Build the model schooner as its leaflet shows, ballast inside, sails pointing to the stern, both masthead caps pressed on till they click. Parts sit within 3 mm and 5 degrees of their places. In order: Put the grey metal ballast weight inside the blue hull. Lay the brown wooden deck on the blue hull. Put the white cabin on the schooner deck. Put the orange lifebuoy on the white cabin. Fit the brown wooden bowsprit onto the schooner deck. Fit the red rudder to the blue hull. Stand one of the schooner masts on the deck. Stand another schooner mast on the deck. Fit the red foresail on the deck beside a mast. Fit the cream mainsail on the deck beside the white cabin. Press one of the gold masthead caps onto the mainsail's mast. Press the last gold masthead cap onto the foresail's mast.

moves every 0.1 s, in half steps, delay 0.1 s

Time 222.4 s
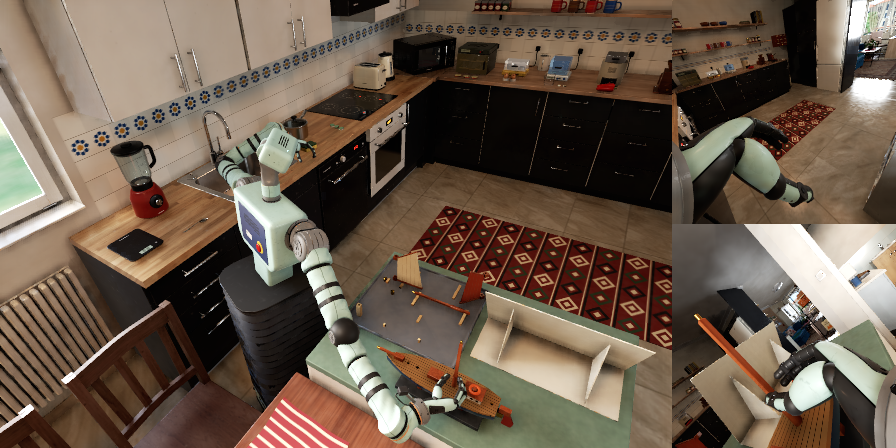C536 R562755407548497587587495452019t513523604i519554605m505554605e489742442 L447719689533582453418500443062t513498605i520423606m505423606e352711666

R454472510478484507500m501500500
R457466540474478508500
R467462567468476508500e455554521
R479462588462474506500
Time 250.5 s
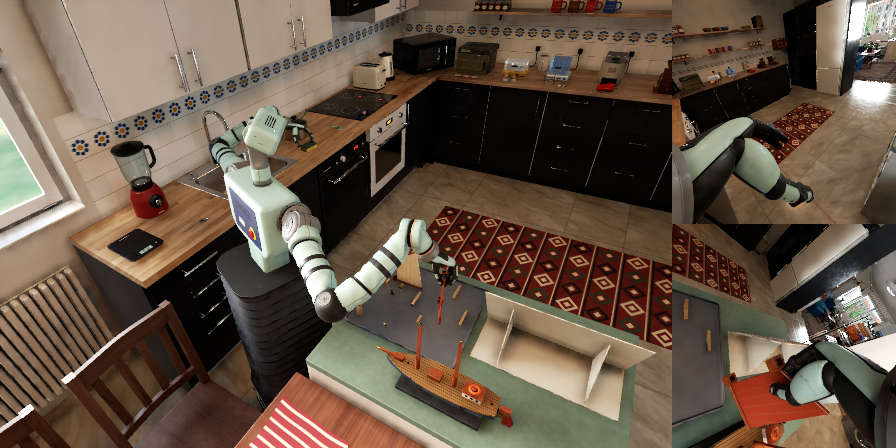C536 R563711459500599484600501506000t514535604i518547606m504542603e483701431 L446698689533582453418500443062t513498605i520423606m505423606e351689665

R498464499e497456497 L499464502e498462499
R499460502e497452497 L500462500e498458499
R499456502e497444497 L500456500e499452497
R500456500e495444496 L500456500e498452499
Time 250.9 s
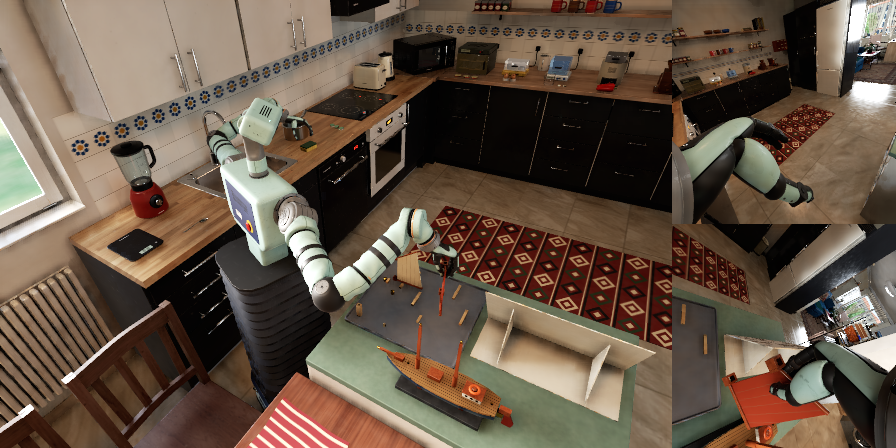C536 R563701459500599484600501506000t514535604i518547606m504542603e482687430 L446688689533582453418500443062t513498605i520423606m505423606e351676665

R500454500e497444497 L500454500e498452499
R500454500e497444497 L500456500e498454499
R500456500e497444497 L500456500e498454499
R500460500e497448497 L499460502e498458499
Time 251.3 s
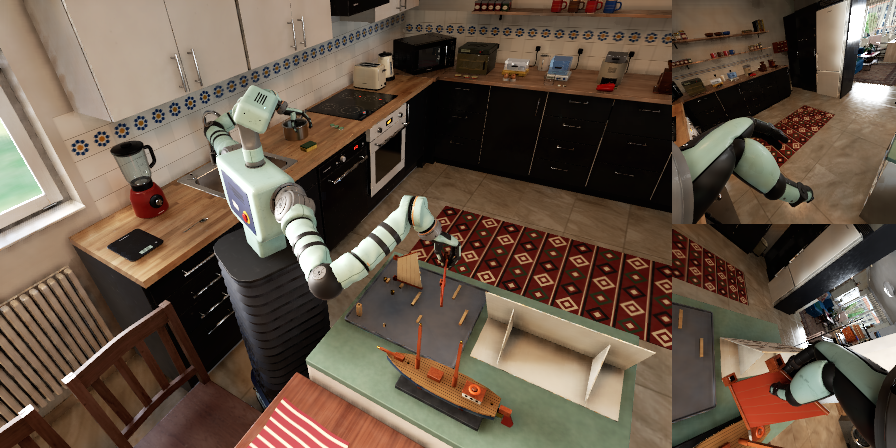C536 R563692459500599484600501506000t514535604i518547606m504542603e481674429 L446678689533582453418500443062t513498605i520423606m505423606e351666665

R500468500e494456498 L499470502e498466499
R499480502e496470499 L500482500e500478500
Re498482499 L500490500
hold
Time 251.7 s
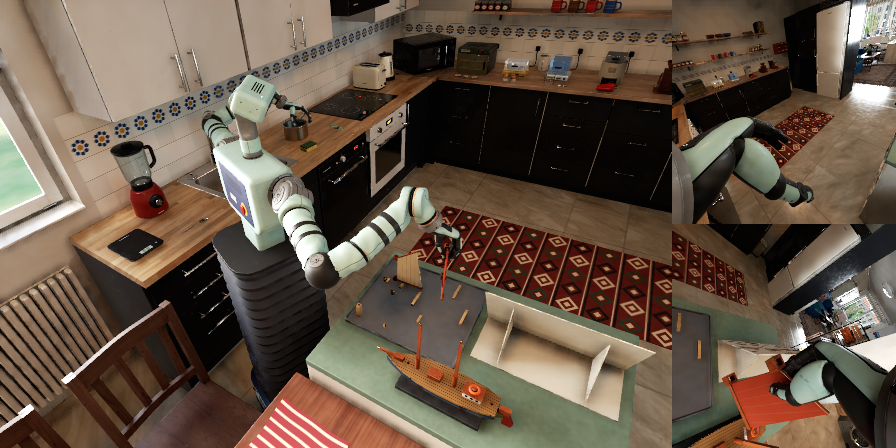C536 R563687459500599484600501506000t514535604i518547606m504542603e480667429 L446674689533582453418500443062t513498605i520423606m505423606e350660665

hold
hold
hold
hold
R498496493500498500500
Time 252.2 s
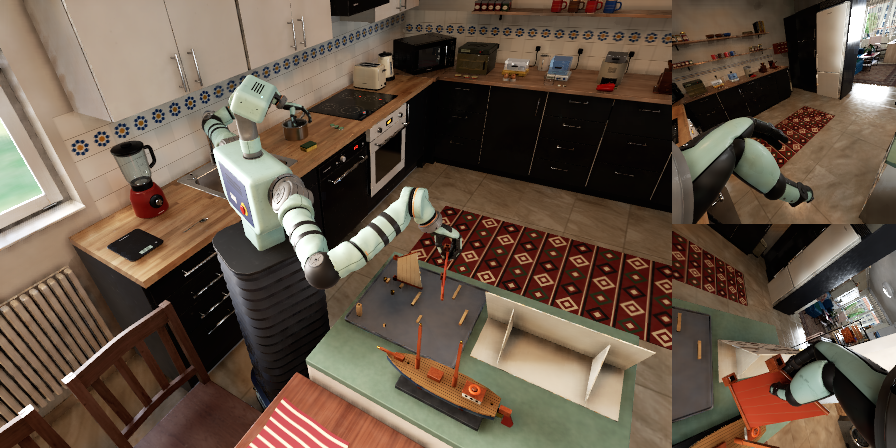C536 R563688459500599484600501506000t514535604i518547606m504542603e480667429 L446674689533582453418500443062t513498605i520423606m505423606e350661665

R493500483500490500500
R488504468500482500500
R481506456500472500500
R476506447500462500500
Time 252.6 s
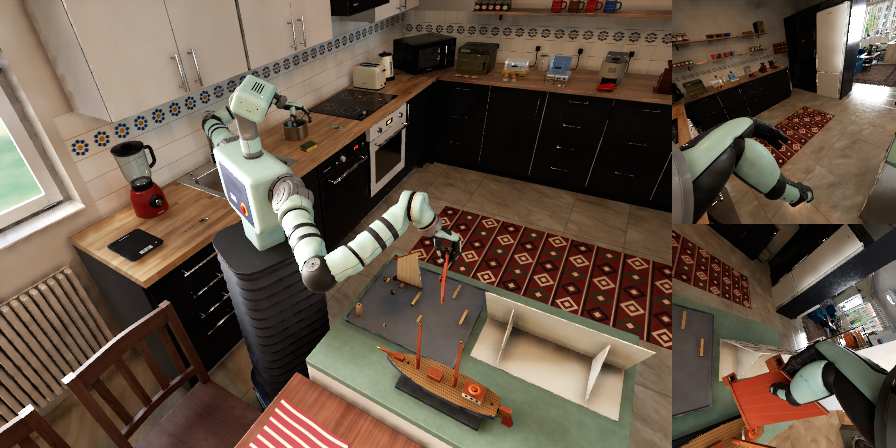C536 R562688456501599484599501514000t514535604i518547606m504542603e478671428 L446674689533582453418500443062t513498605i520423606m505423606e350661665

R473504442500450500500
R471500437500440500500
R469496437498432499500
R468492438498426499500
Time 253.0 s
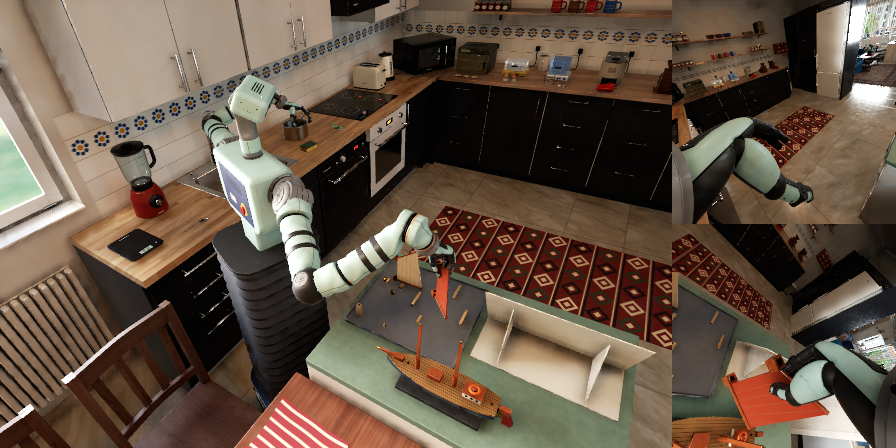C536 R555690441508599486584501554000t514535604i518547606m504542603e471681428 L446674689533582453418500443062t513498605i520423606m505423606e350661665

R471488442500424500500e506466494
R477482450500428500500e512438489
R482480460500442500500e513436492
R487482470499458502500e514444496
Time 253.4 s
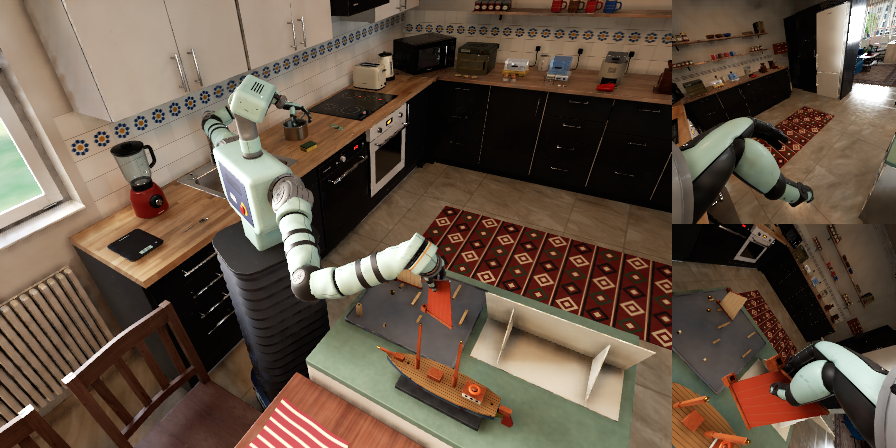C536 R550687429516599493544499590000t514535604i518547606m504542603e472671427 L446674689533582453418500443062t513498605i520423606m505423606e350661665

R493486483499474502500e513464500
R498492493e508484501
R498494499498498499500e501492498
R499496502
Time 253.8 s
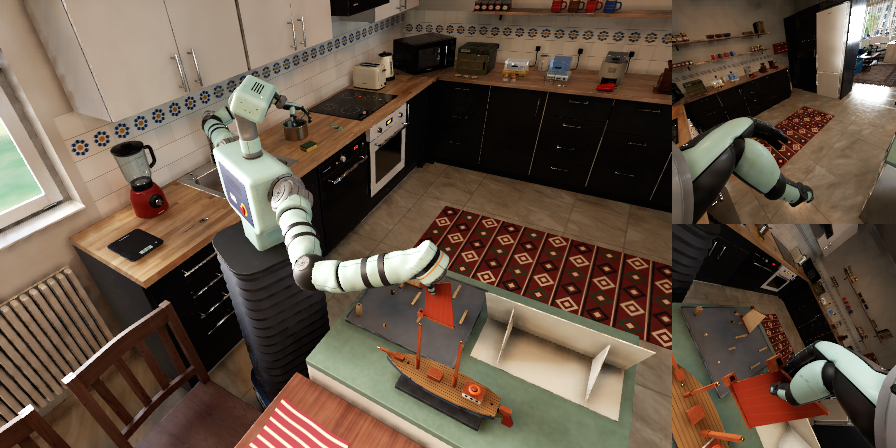C536 R548686426516599496528499596000t514535604i518547606m504542603e474667427 L446674689533582453418500443062t513498605i520423606m505423606e350661665

hold
hold
hold
hold
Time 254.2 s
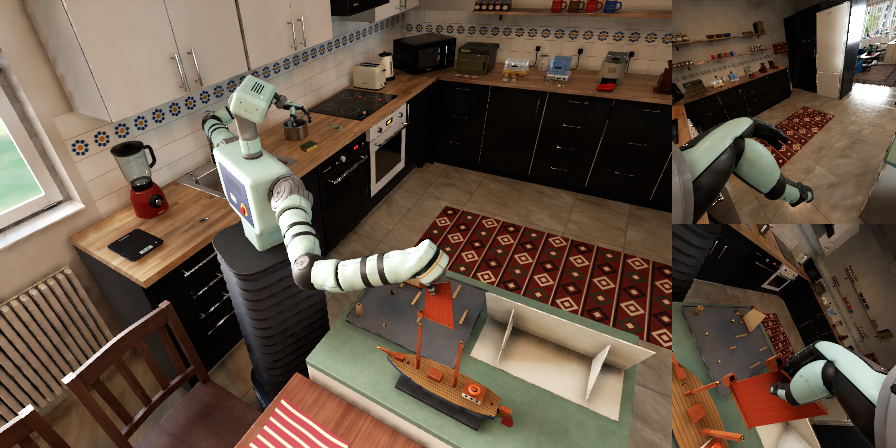C536 R548686426516599496528500596000t514535604i518547606m504542603e474666427 L446674689533582453418500443062t513498605i520423606m505423606e350661665

R501498503
hold
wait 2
R499502502
R499510502e506518502
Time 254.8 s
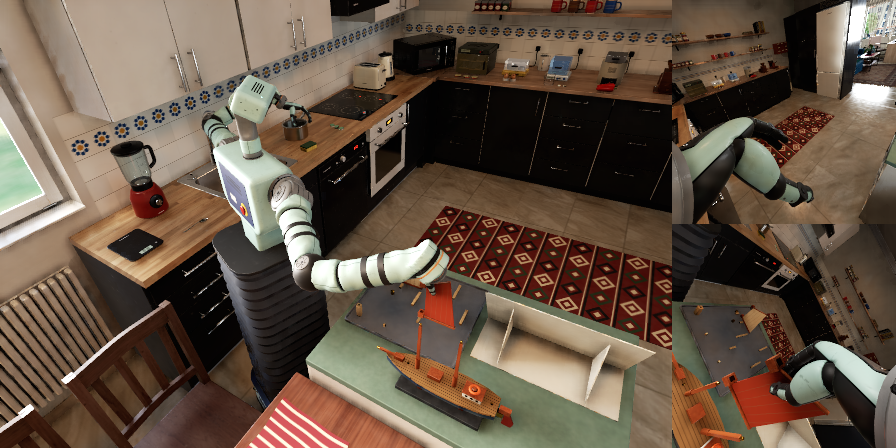C536 R548686426516599495528500596000t514535604i518547606m504542603e474667427 L446674689533582453418500443062t513498605i520423606m505423606e350661665

R500520500e505528504
R500524500e503526503
R502520501e503522503
R500512500
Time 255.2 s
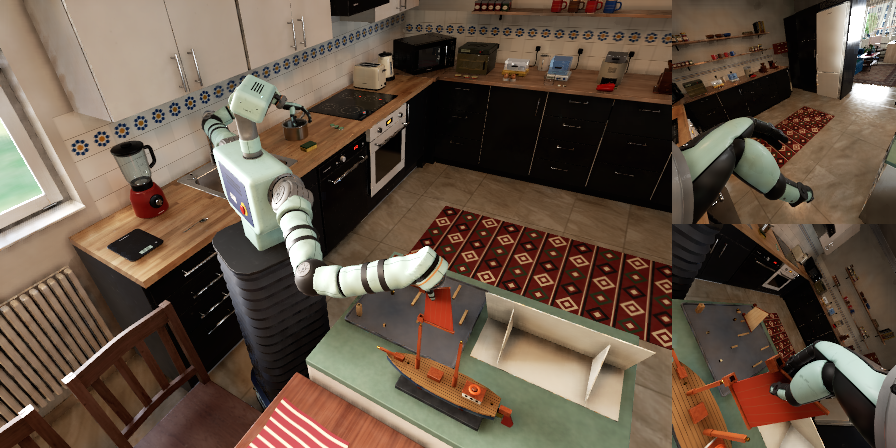C536 R548691426516599496528500596000t514535604i518547606m504542603e474672427 L446674689533582453418500443062t513498605i520423606m505423606e350661665

R499506502
R499502502
hold
hold
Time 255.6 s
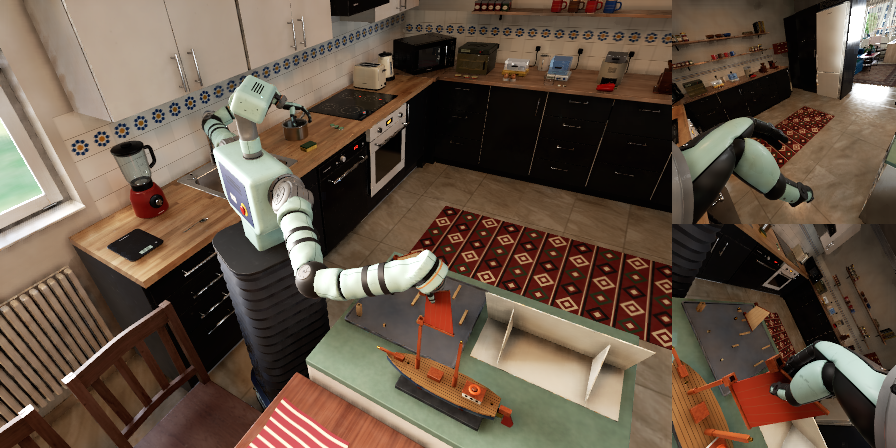C536 R548693426516599495528500596000t514535604i518547606m504542603e474674428 L446674689533582453418500443062t513498605i520423606m505423606e350661665

hold
R499498502
R497500501
R497502501
R499504502
R500506500
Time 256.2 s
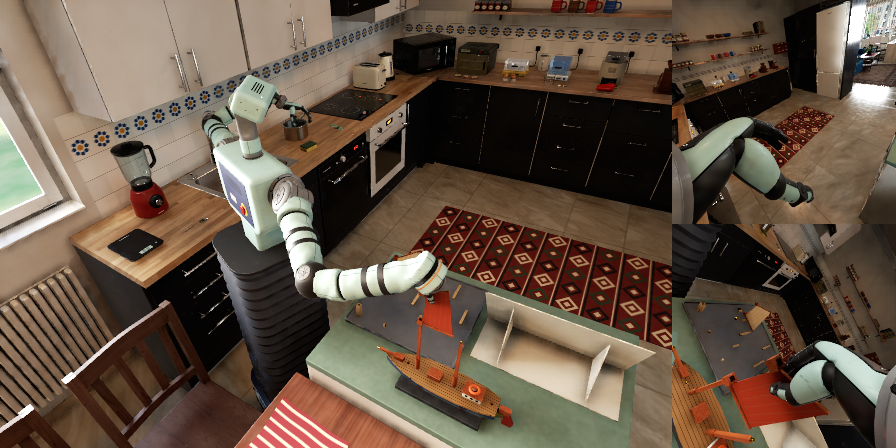C536 R548694426516599495528500596000t514535604i518547606m504542603e474674428 L446674689533582453418500443062t513498605i520423606m505423606e350661665

R500506500
R501506503
R501506503
R500506500
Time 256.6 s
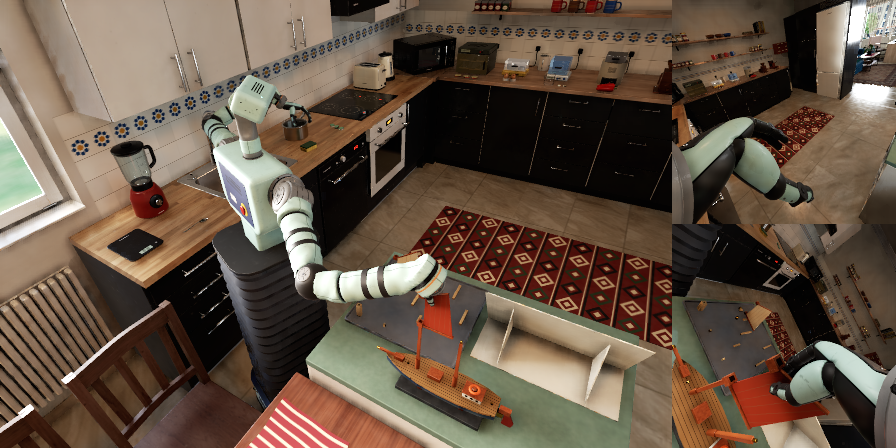C536 R548696426516599495528500596000t514535604i518547606m504542603e474676428 L446674689533582453418500443062t513498605i520423606m505423606e350661665

R500506500
R499502502
hold
hold
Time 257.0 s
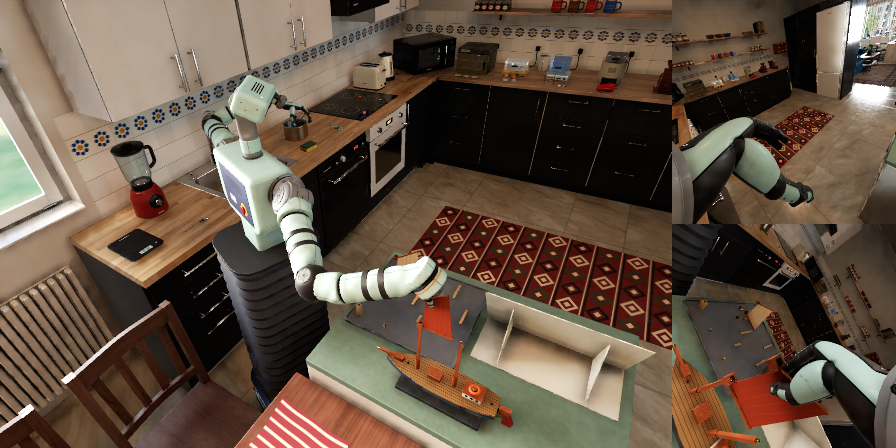C536 R548697426516599496528500596000t514535604i518547606m504542603e474677428 L446674689533582453418500443062t513498605i520423606m505423606e350661665

R500502500
R500508500
R499520502
R499530502
R499540502
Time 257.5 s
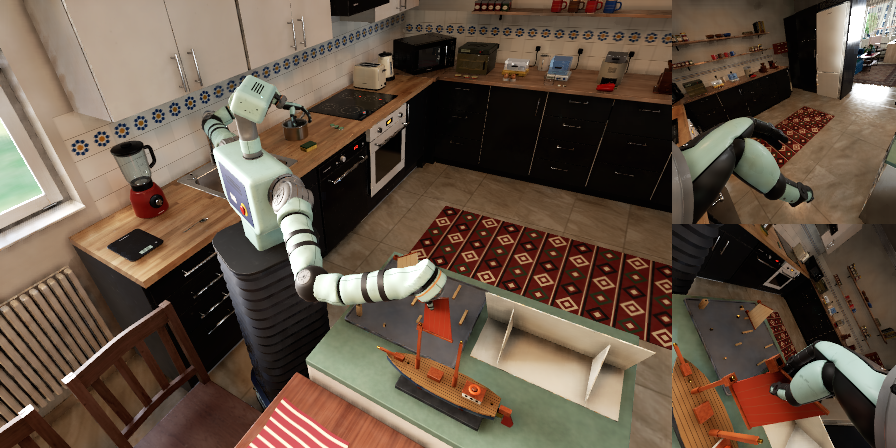C536 R548701426516599496528500596000t514535604i518547606m504542603e473680429 L446674689533582453418500443062t513498605i520423606m505423606e350661665

R499552502
R499554502
R498554499
R500544500
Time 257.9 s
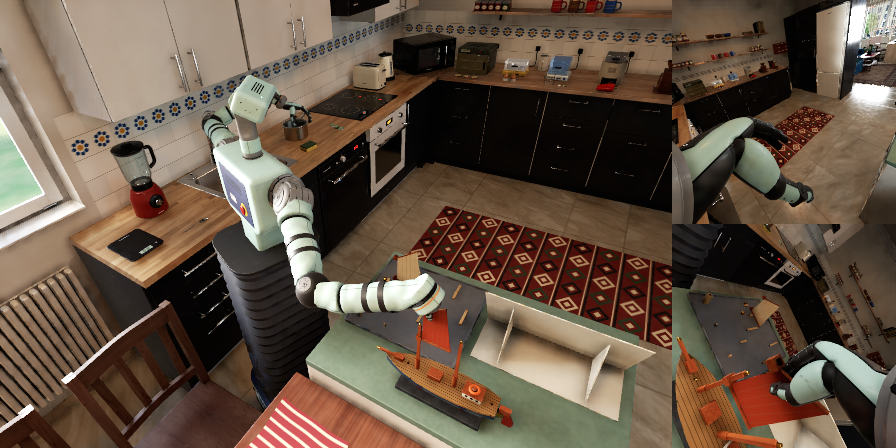C536 R548713426516599496528500596000t514535604i518547606m504542603e473687431 L446674689533582453418500443062t513498605i520423606m505423606e350661665

R499534502
R499522502
R499512502
hold
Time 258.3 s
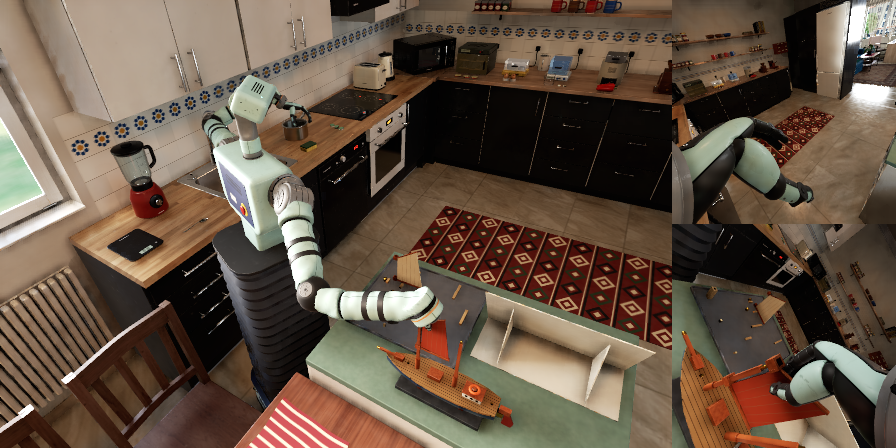C536 R548720426516599496528500596000t514535604i518547606m504542603e473691432 L446674689533582453418500443062t513498605i520423606m505423606e350661665

hold
hold
R500500500
R502502501
R502504501
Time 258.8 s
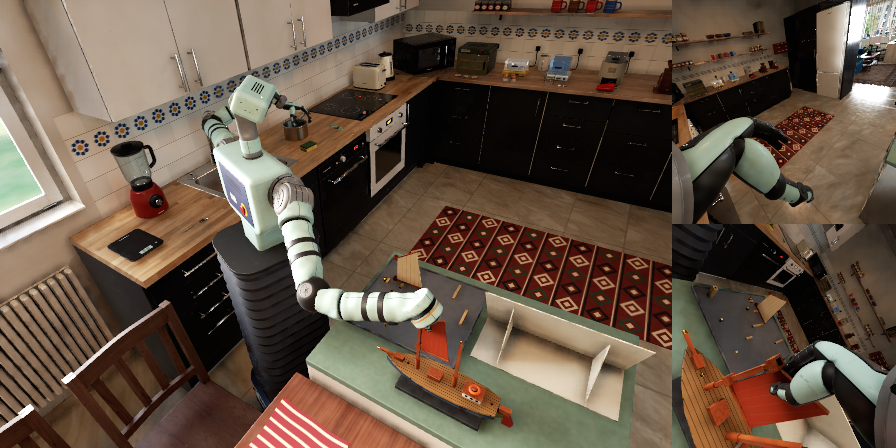C536 R548721426516599495528500596000t514535604i518547606m504542603e473691432 L446674689533582453418500443062t513498605i520423606m505423606e350661665

R500504500
R500506500
R500506500
R499506502
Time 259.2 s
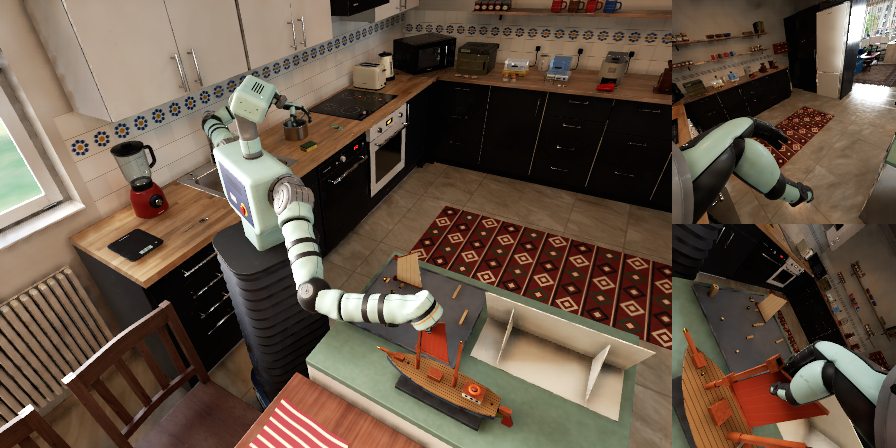C536 R548722426516599496528500596000t514535604i518547606m504542603e473692433 L446674689533582453418500443062t513498605i520423606m505423606e350661665

R499506502
R501504503
R502504501
R500502500
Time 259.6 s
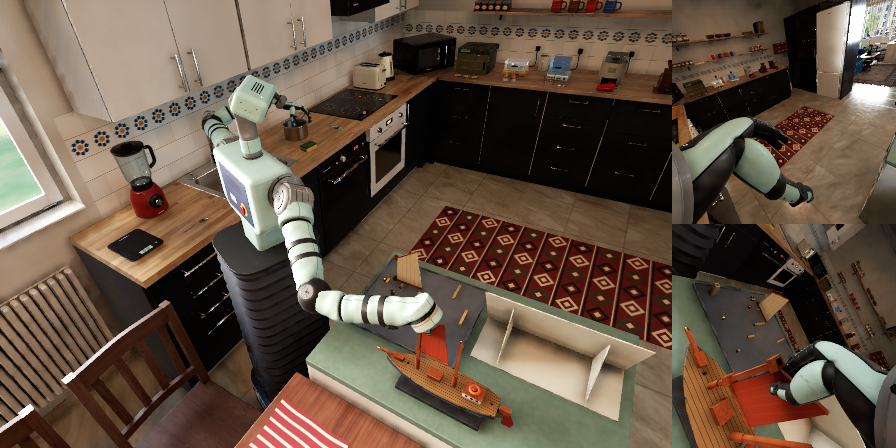C536 R548724426516599496528500596000t514535604i518547606m504542603e473693433 L446674689533582453418500443062t513498605i520423606m505423606e350661665

hold
hold
R500504500
R500512500499502502500
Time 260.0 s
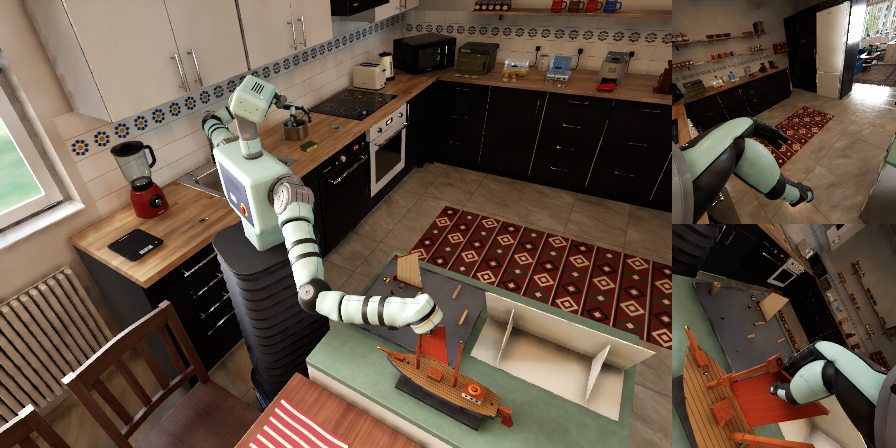C536 R548725425516599495528500596000t514535604i518547606m504542603e473694434 L446674689533582453418500443062t513498605i520423606m505423606e350661665

R499516502
R499520502
R502522501502500501500
R503520499e511514510
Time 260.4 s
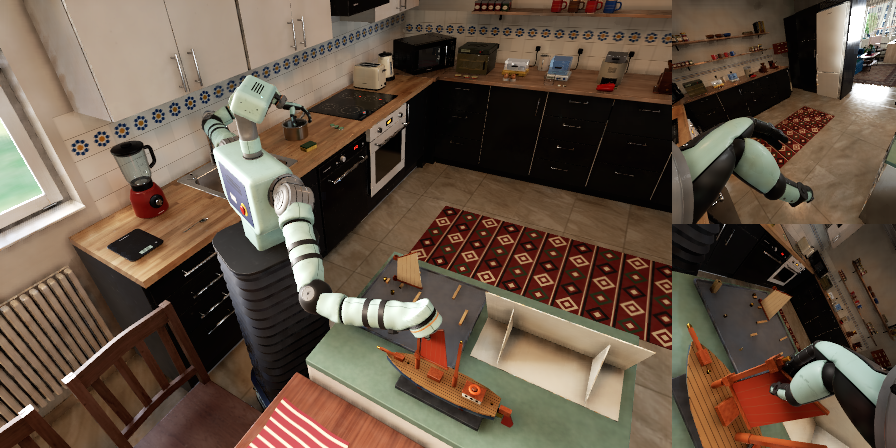C536 R548730426515599496529499596000t514535604i518547606m504542603e474696435 L446674689533582453418500443062t513498605i520423606m505423606e350661665

R503512499
R503504499501500503500
R503500499
hold
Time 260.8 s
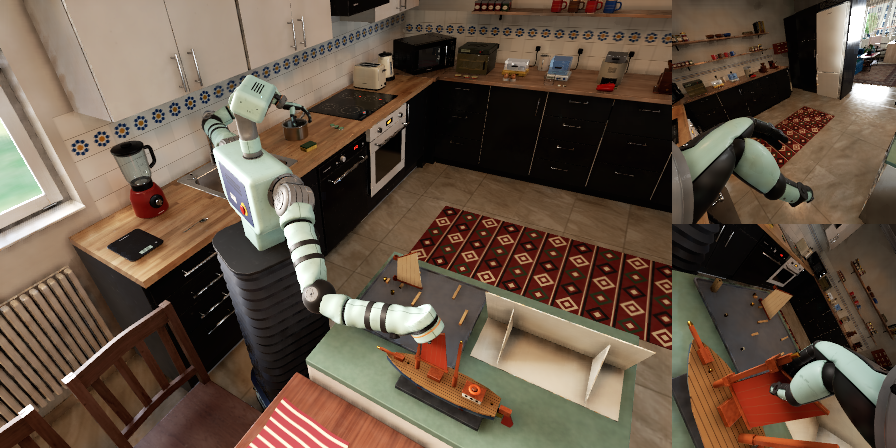C536 R549732425514599497529499596000t514535604i518546606m504542603e475697436 L446674689533582453418500443062t513498605i520423606m505423606e350661665

hold
Rt498511496i499494498m501500500
Rt499504499i500498500m501500500
Rt500499500i500501500m499500500
Rt500498500i500501500m499500500
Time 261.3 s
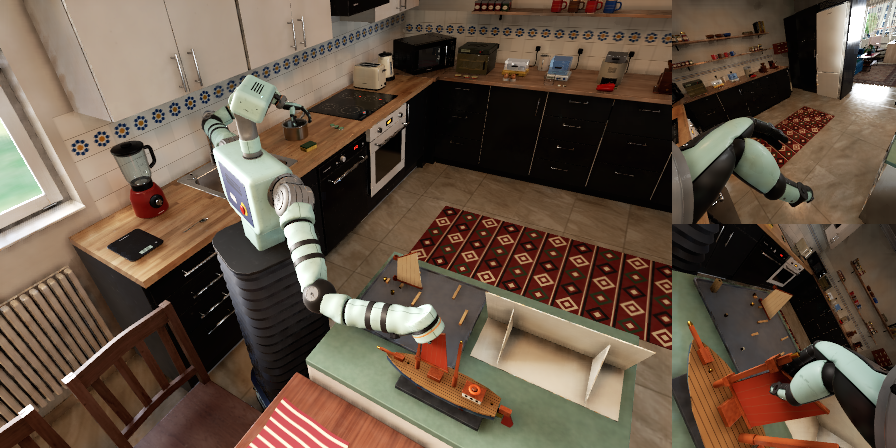C536 R549732425514599497529499596000t514535604i518547606m505544603e476697436 L446674689533582453418500443062t513498605i520423606m505423606e350661665

Rt500498500i500502500m499501500
Rt500498500i500502500m500502500
Rt500494499i500506499m500506500
Rt499489500i500510499m501512501
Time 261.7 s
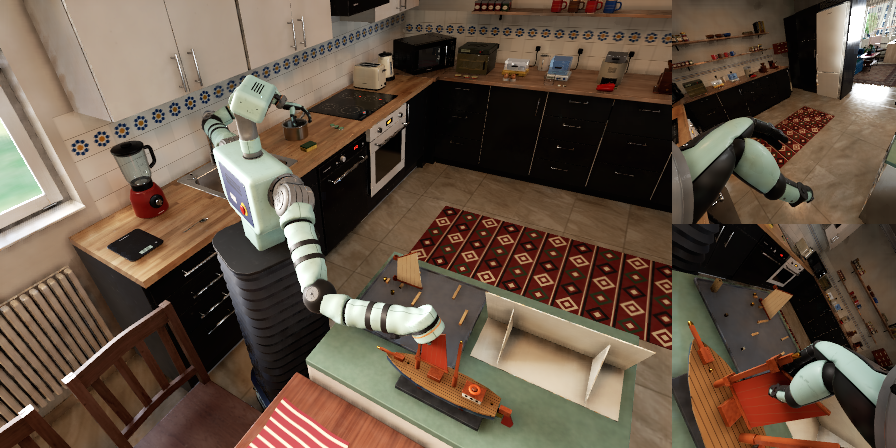C536 R549733425514599497529499596003t514532604i518550606m503545603e475697436 L446674689533582453418500443062t513498605i520423606m505423606e350661665

Ri501508500m501511502
Rt499493501m501508502
Rm501504501
hold
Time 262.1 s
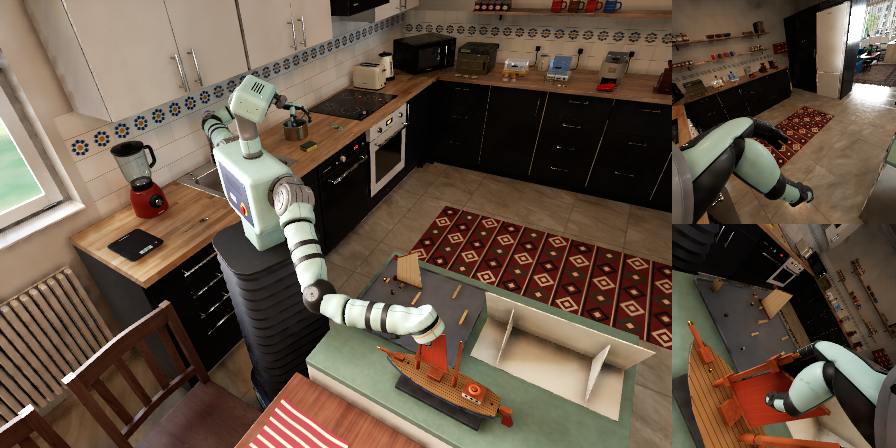C536 R549733425514599497529499596024t513521604i519558606m504557605e475697436 L446674689533582453418500443062t513498605i520423606m505423606e350661665

hold
Ri501500500
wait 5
R500492500
R502486501
R502474501
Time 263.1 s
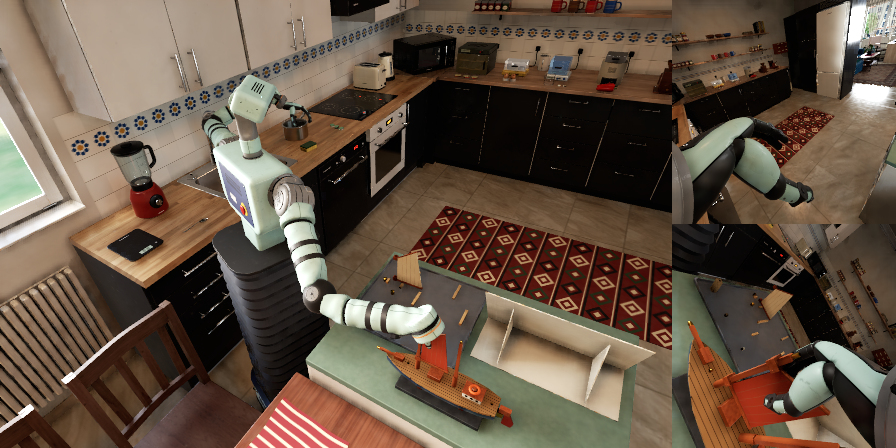C536 R549732425514599497529499596025t513520605i520558606m505559605e476696436 L446674689533582453418500443062t513498605i520423606m505423606e350661665

R502462501
R504452499
R506440502
R508428509
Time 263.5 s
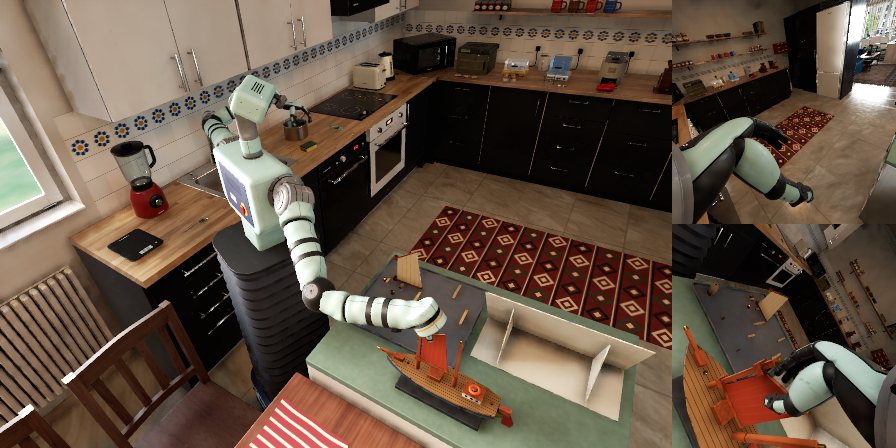C536 R550723425514599497529499596025t513520605i520558606m505559605e476690433 L446674689533582453418500443062t513498605i520423606m505423606e350661665

R511424523
R513444555499502497500
R515472585497504497500
R513492597496504499500e495528509
